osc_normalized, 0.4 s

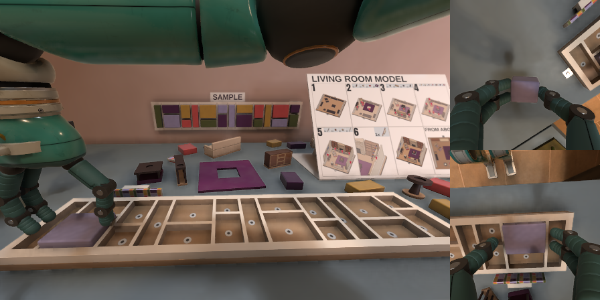R 415 180 58, 1 0 -100, 12 99 0, 78, tips 0 -50 145, 12 46 147, -12 46 147. L 537 346 104, 1 0 -100, -79 -62 -1, 36, tips 0 26 146, 12 -27 146, -12 -27 146. Base. Camera 197 -14 228, 93 -14 -33, -15 -99 0

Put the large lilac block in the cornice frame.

[0.027, -0.008, 0.000, 0.006, -0.002, 0.000, -0.26, 0.000, 0.006, 0.000, 0.000, 0.000, 0.000, 0.000, 0.000, 0.000, 0.000, 0.000, 0.000, 0.000, 0.000, 0.000, 0.66, 0.000, 0.000, 0.000, 0.000, 0.000, 0.000, 0.000, 0.000, 0.000, 0.000, 0.000, 0.000]
